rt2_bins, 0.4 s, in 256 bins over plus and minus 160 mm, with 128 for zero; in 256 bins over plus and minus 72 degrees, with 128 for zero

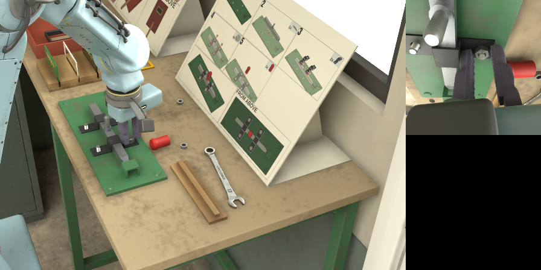R 404 176 948, 1 0 -100, 95 31 1, 18. Camera 111 -741 1667, 36 72 -60, 90 -43 2

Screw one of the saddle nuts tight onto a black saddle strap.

0 130 130 128 128 128 110 255
